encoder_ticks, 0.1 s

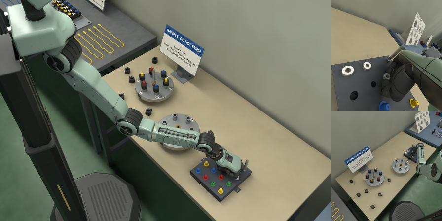R joints 38 30 61 2 -53 -3, 650 -419 894, 2 -1 -100, 81 -59 2, 9, tips 22 35 129, 24 74 131, 8 52 90, -13 48 79. Torso joints 768. Base. Camera 41 -1093 2328, 25 60 -75, 92 -39 0
2484,2394,2739,2069,1446,2017,9,22,35,129,24,74,131,8,52,90,-13,48,79,768,0,0,2048

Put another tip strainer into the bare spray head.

2483,2392,2746,2068,1440,2018,0,23,39,127,25,70,129,8,51,86,-13,48,75,768,0,0,2048
